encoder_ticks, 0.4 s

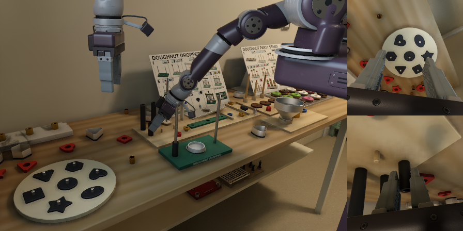R joints -40 93 4 45 -2 4 2, 540 215 50, 42 35 -84, -64 77 0, 20. L joints 40 39 10 90 0 41 0, 406 480 297, 0 1 -100, -64 77 0, 61. Torso joints 873. Base. Camera -142 841 480, 63 -68 -38, -72 -69 3
1592,3109,2096,2563,2025,2092,2072,20,2503,2488,2157,3072,2046,2517,2045,61,873,0,0,2048

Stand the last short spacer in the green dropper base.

1589,2973,2163,2657,1972,2067,2127,14,2503,2487,2157,3073,2047,2517,2045,61,873,0,0,2048
